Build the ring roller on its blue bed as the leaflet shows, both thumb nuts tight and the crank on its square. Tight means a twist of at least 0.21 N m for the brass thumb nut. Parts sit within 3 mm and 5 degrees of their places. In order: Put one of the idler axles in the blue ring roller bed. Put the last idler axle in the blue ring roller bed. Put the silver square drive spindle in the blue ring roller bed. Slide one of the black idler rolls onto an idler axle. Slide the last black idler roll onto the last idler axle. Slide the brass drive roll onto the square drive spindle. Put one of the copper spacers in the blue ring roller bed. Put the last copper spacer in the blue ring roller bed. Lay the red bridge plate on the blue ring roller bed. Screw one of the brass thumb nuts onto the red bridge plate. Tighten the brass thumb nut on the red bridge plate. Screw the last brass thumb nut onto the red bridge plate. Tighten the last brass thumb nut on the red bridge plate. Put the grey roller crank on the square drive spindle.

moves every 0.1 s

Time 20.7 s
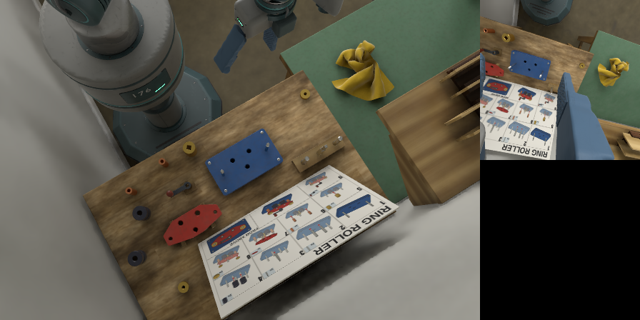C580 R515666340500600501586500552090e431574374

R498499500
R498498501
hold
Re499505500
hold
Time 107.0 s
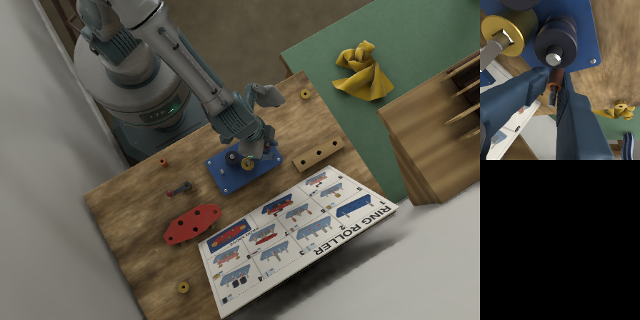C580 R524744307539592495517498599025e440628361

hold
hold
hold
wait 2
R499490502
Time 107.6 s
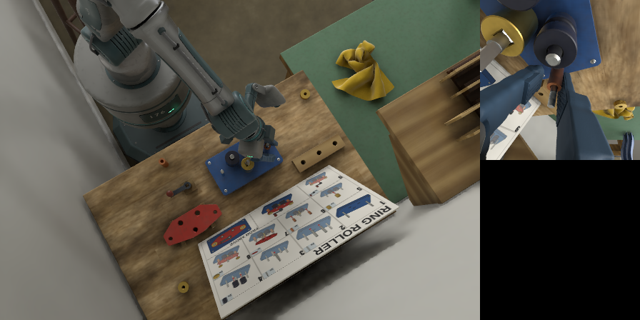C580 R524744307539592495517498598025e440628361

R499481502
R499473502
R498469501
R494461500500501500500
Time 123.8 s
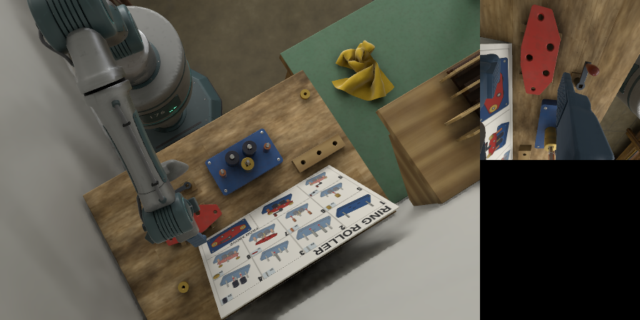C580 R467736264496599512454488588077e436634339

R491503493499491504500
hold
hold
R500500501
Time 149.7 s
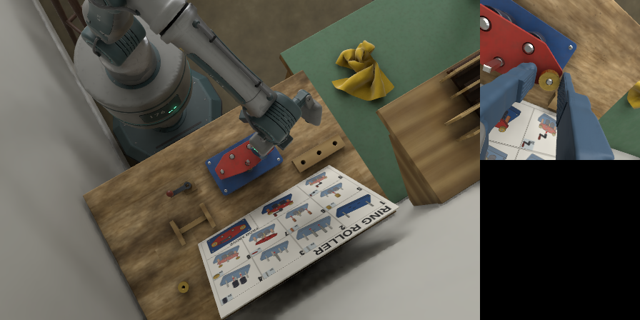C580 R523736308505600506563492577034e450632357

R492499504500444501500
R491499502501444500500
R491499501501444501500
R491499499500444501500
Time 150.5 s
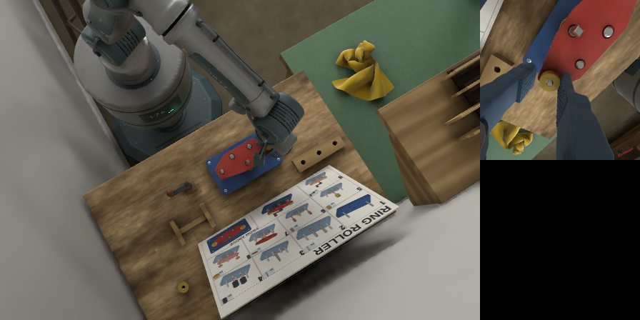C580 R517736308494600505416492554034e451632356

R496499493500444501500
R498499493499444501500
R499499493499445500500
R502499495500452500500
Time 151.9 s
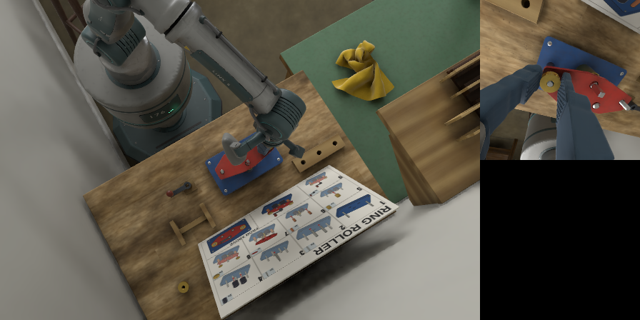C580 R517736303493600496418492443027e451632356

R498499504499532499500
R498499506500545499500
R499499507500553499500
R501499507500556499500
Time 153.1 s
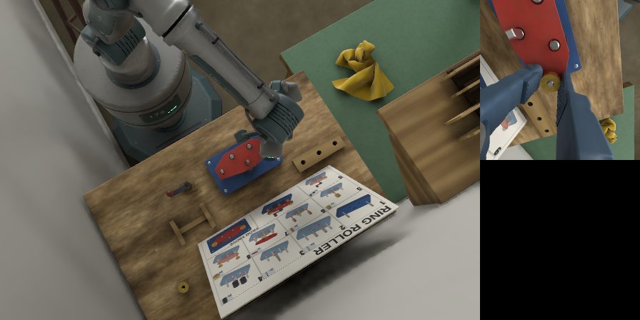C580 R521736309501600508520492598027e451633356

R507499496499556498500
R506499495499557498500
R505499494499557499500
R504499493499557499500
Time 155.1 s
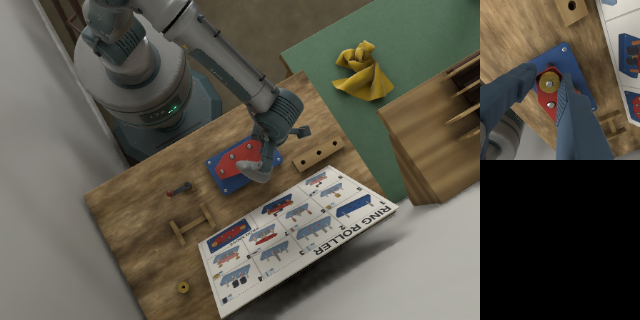C580 R520736302498600492479492403034e450632357

R503498498500469500500
R505499499500455500500
R506499501500446500500
R506498504500443500500
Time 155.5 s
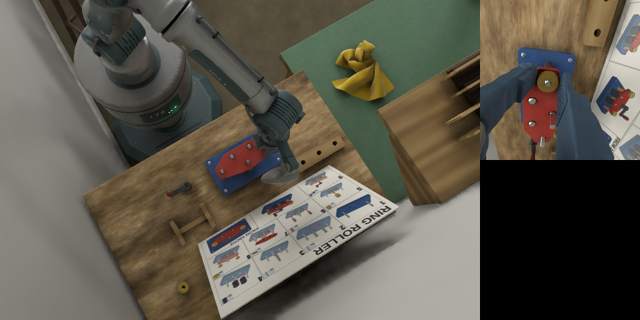C580 R522736302503600493546492412034e450632357

R506498505500442500500
R504499506500442500500
R503499507500442500500
R501499508500442500500
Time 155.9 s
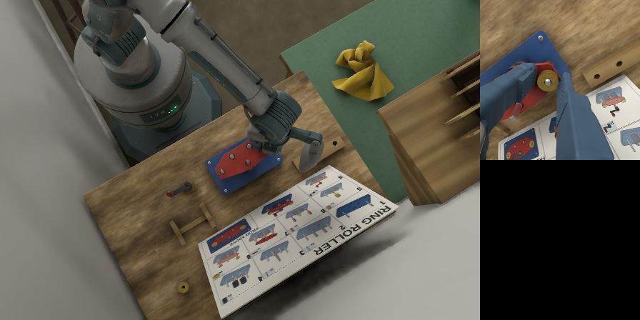C580 R525736304507600498597492478034e450632357

R499499509500442500500
R498499509500442500500
R496498508500442501500
R495498507501442501500
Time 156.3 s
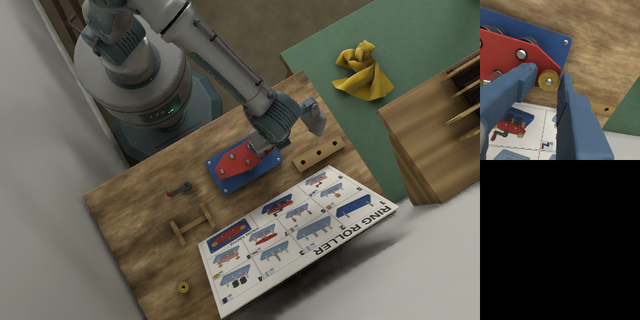C580 R524736308506600504580493560034e450632357

R493499506501442501500
R492499505501443500500
R491499504500443500500
R490499502500442501500
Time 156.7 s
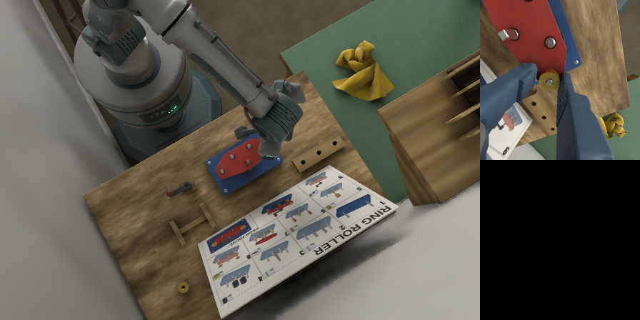C580 R521736310501600507507493599034e450632356

R490499500500442501500
R491499498500442501500
R492499496500442501500
R493499495500442501500
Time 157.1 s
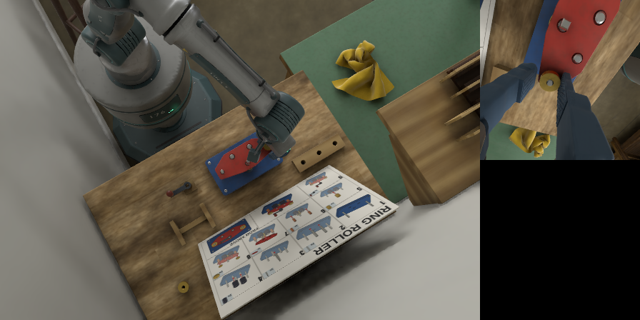C580 R518736308495600505429492570034e451632356

R494499494500444501500
R497499494500451501500
R500499495500461500482
R501499497500477500500
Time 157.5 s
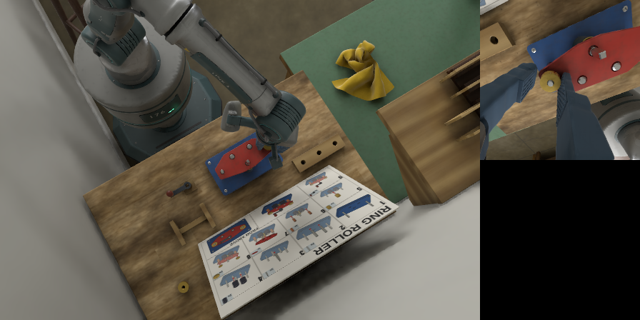C580 R517736306492600501401492511029e451633356

hold
hold
hold
hold
R501499501499517499500
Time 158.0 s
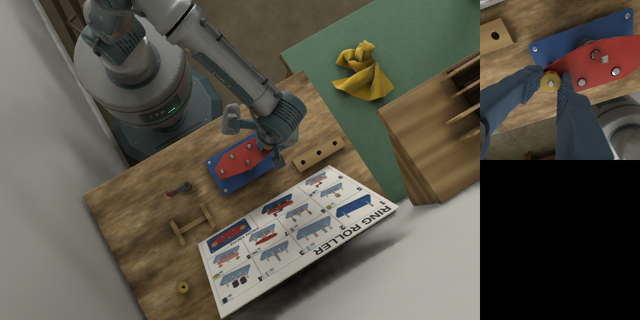C580 R517736306492600501401492508026e452633356

R501499503499534499500
R502499504500547499500
R504499505500555499500
R505499504500559499500
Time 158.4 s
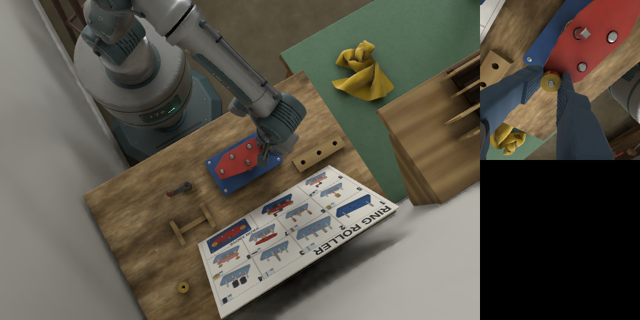C580 R518736308493600505424492564026e452633356

R506499503500559499500
R506499502499560499500
R507499500499560499500
R507499499499560499500
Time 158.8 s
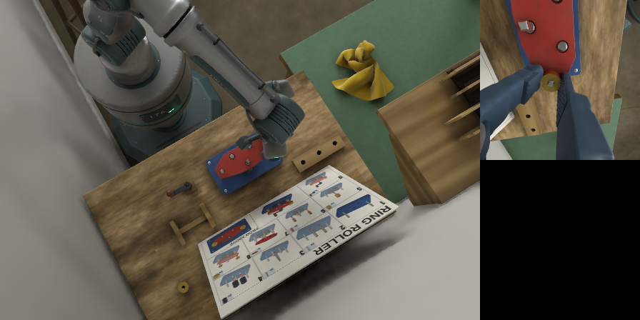C580 R520736309499600508500492600026e451633355

R506499497499560499500
R506499496499560499500
R505499495499560499500
R504499494499559499500
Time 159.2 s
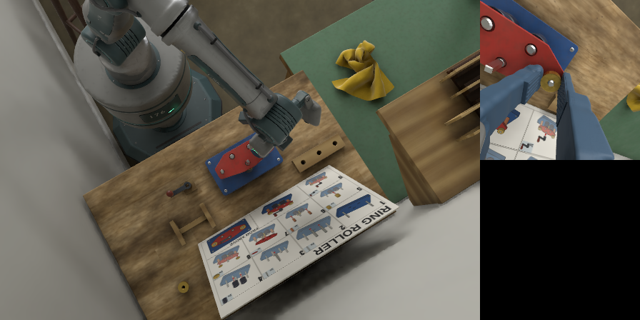C580 R523736308505600506577492564026e450632356

R502499493499559499500
R501499493499560499500
R500499493499558499500
R498499502500485500500
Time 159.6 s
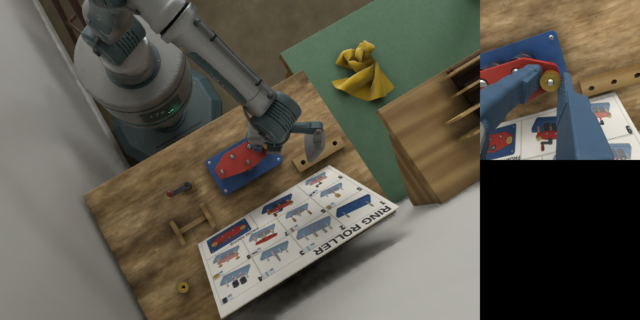C580 R524736305506600499599494485027e450632357

hold
hold
hold
hold
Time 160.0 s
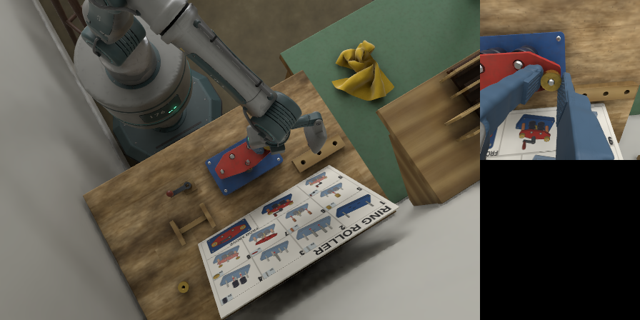C580 R524736306506600501598493518026e450632356

R499499501500500499510
R499499501500500499508
hold
R498499501500500500500
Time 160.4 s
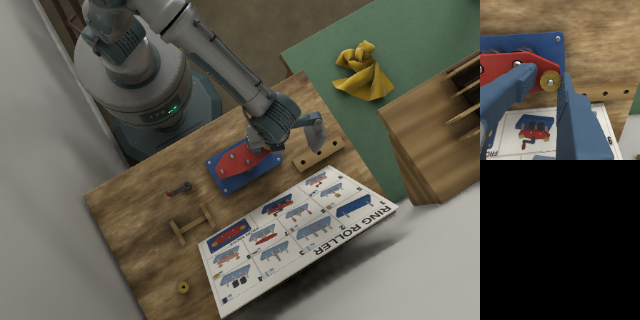C580 R524736306507600501598493518034e450632357

hold
hold
R499490501
R500481500
R497472497500498500500
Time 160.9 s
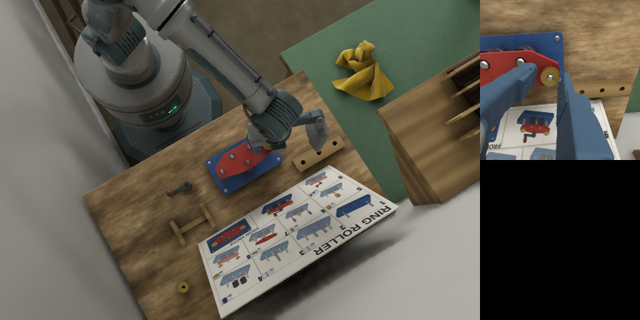C580 R524731306507600501598493519034e449631357

R492471492500494500500
R481479479500485500500
R471489466501476500508
R465496458501471500500
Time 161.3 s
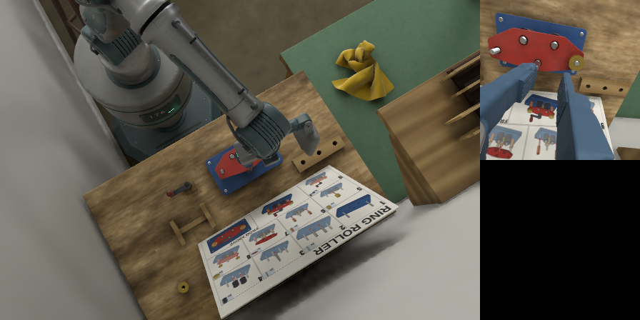C580 R515724295507600504590492544036e445631356

R463498457500470500500
R463500458500470500500
R463500458500471501500
R464500457500471501500
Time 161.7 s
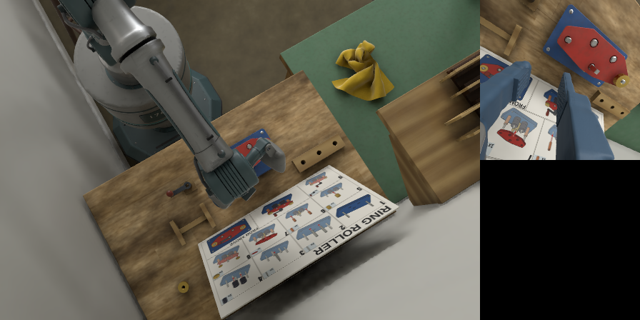C580 R500724277505600507562491578042e443633348

R464500457500470501500
R463500458500470501500
R463500458500470501500
R464500458500470501500
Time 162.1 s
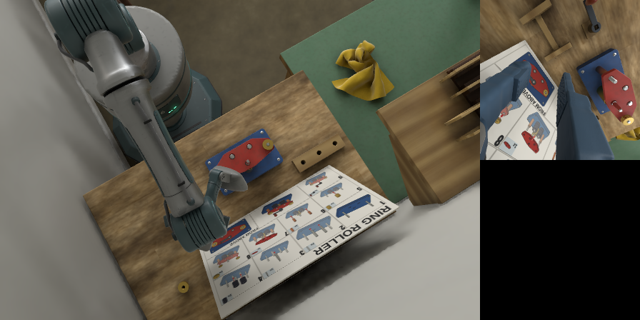C580 R484724258502600509522490597042e442637336

R465500458500471501500
R466500460500472501500
R468500463500474501500
R470500466499476501500
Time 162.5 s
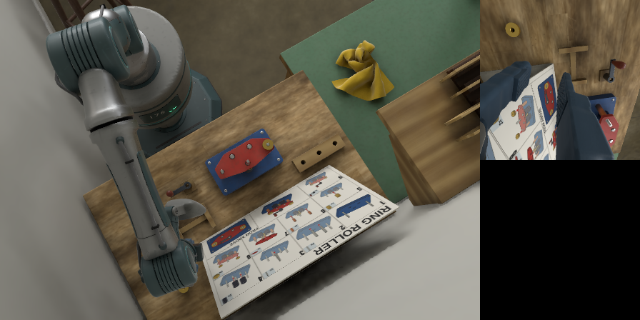C580 R470725241498599510482490598042e440643324

R472501466499476501500
R475508463500476501500
R480519461500479501500
R491530468499487501500
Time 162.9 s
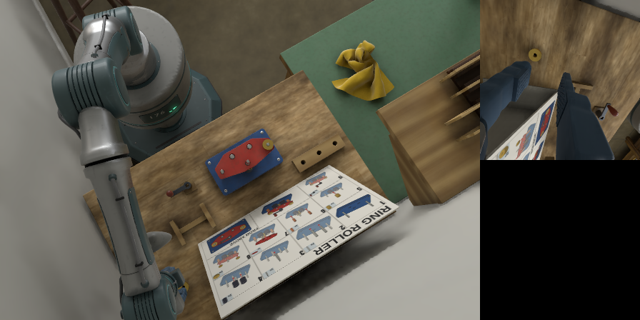C580 R460731225495599509452489587042e438653312

R504535479499495500500
R509530488
R507522492
R503510496
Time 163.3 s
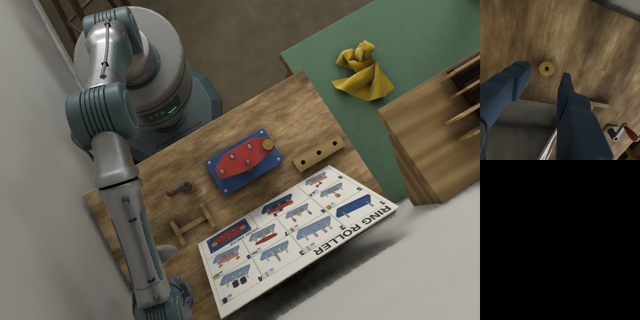C580 R463743219494599509450490586042e441661304

hold
hold
R501499502
R501500502
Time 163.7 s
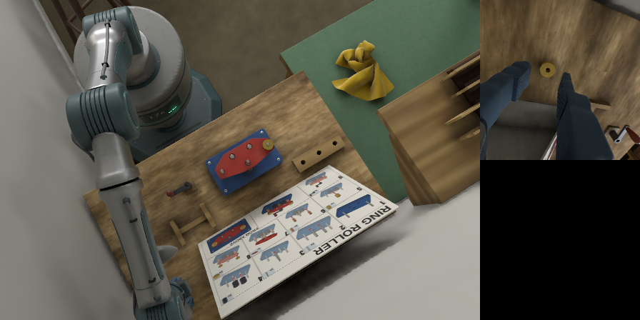C580 R463743219495599508450490586042e441661304

R501506501
R501514501
R501521501
R501523501
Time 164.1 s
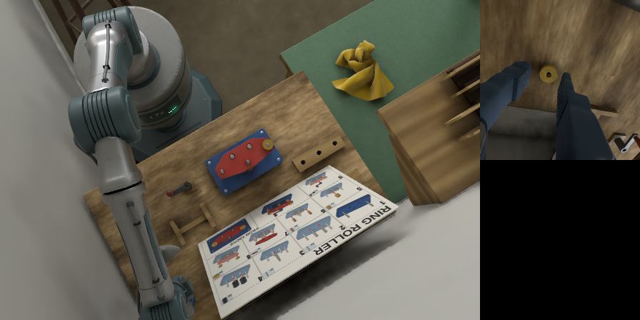C580 R463750219495599508450490586042e441663303

R501519500
R501513500
R501506500
hold
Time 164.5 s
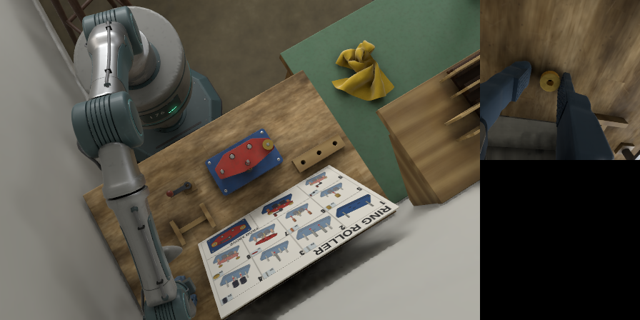C580 R464756218494599508450490586042e442665301

hold
R500498502499500499472
hold
R500498501500500500500
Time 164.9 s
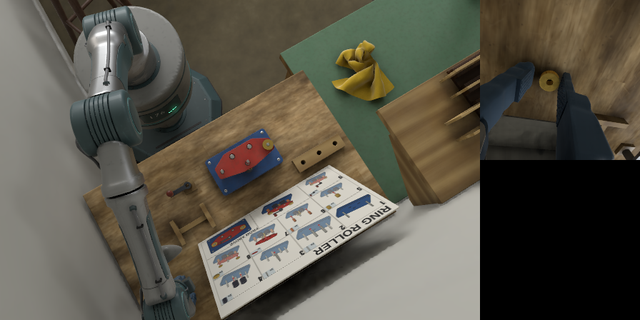C580 R463756218495600508450491586028e441664302

hold
hold
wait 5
R501499502
hold
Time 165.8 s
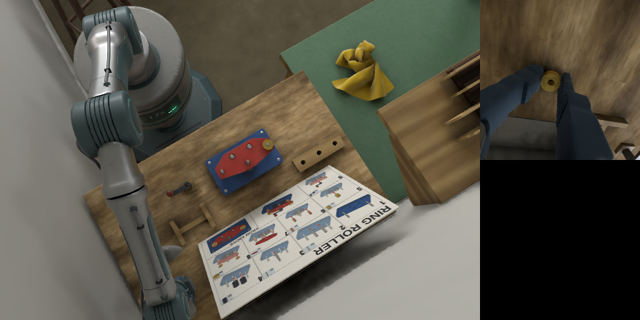C580 R464756218495600508450491586025e442665301

hold
R501499502
hold
R500498503
R496494507
R491489513
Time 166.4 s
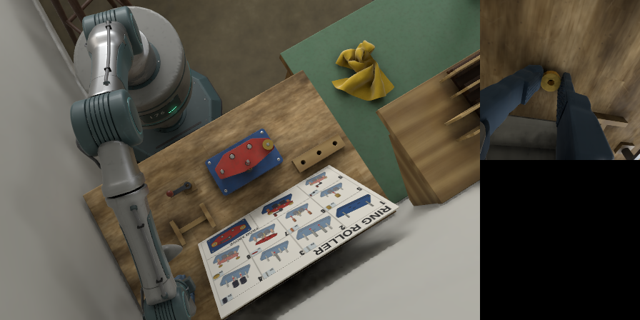C580 R463755219495600508450490586025e441663302

R486483519
R486480524500498500500
R493478533500491500500
R503478540500483501500
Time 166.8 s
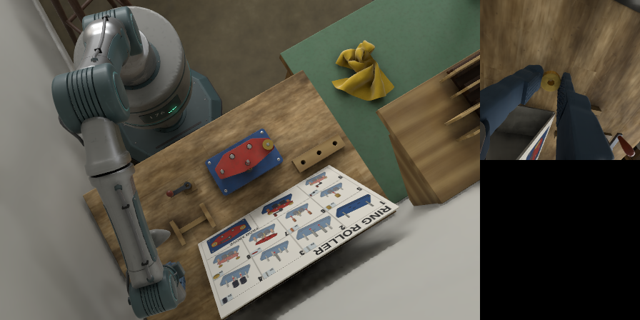C580 R458748229495600507445491583025e438652312

R512479542501478501500
R517483539501476501500
R520485538501475500500
R523484541501473500500
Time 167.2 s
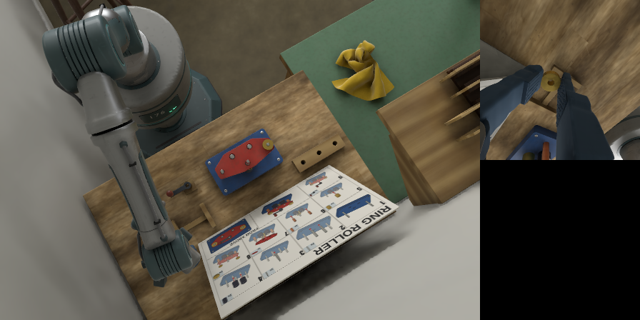C580 R465741246492600505420491559025e439641326

R524482544501471500500
R525482546500469500500
R525482546500469500500
R525482546501469500500
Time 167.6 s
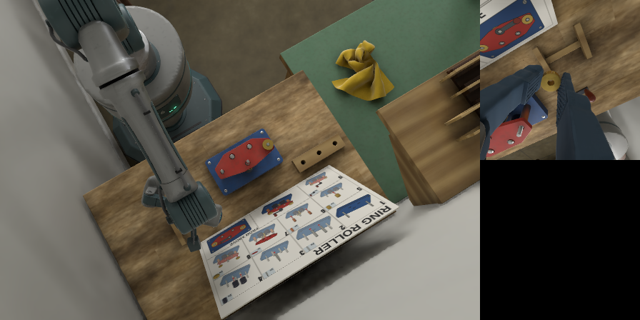C580 R475733265491600500402491518025e439633343

R525482546501469500500
R525483545501470500500
R521487539501474500500
R516493529501480500500
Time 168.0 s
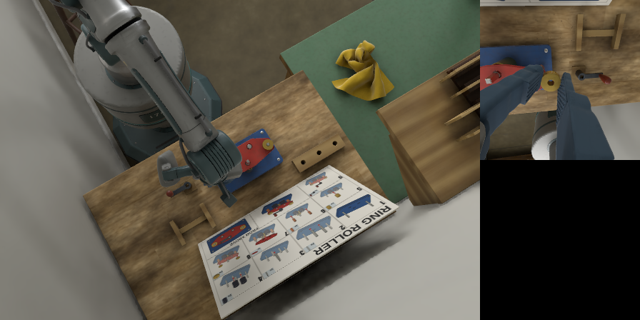C580 R486727284491599496404490475025e437629356

R509503516501489500500
R503511505
R500510501
hold
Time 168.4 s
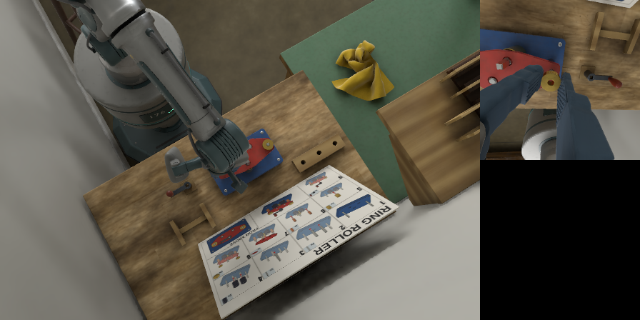C580 R488730287491600497407490465025e438629357

R499498501500500499500
hold
R499498500
hold
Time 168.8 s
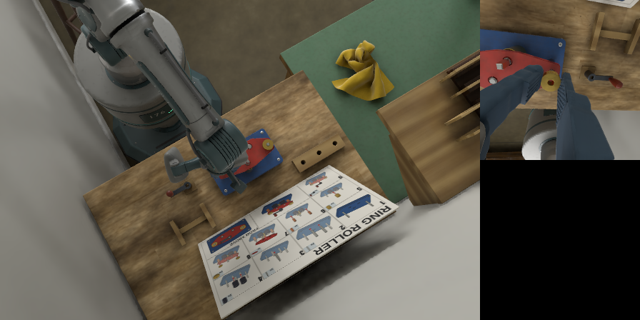C580 R488730288491600497407491465025e437629357

hold
hold
R499498500
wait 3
R499500501
hold
R499501500
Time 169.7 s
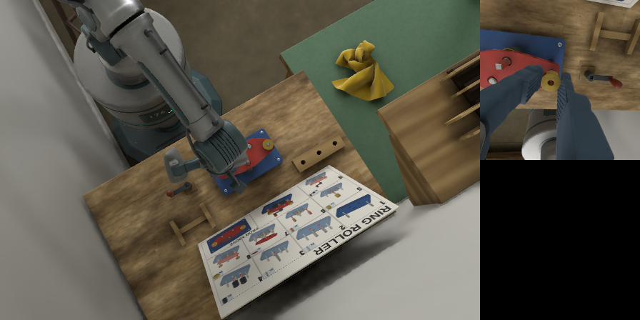C580 R488730287491600497407491465025e437629357

R499503500
R499505500
R499505501
R499505501
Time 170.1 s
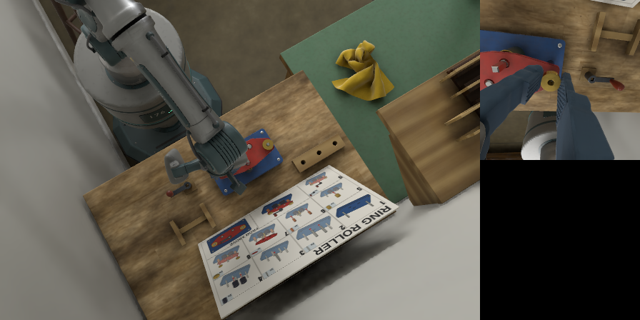C580 R488732287491600497407491465025e438629356

R499504501
R499504501
R499505501
hold
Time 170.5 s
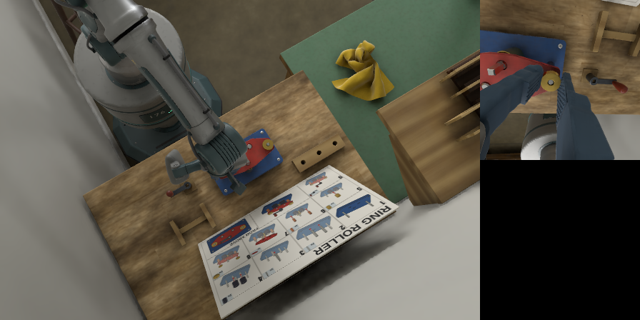C580 R488735287491600497407491466025e439629356

R499502501
hold
hold
R499502503501515499500
R499502505500532499500
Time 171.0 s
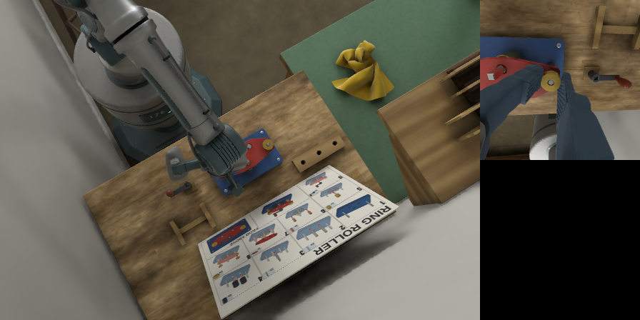C580 R488735288492600498402491480025e439629355

R499502506500545500500
R500502507500552500500
R501502507500556499500
R503502507500557499500
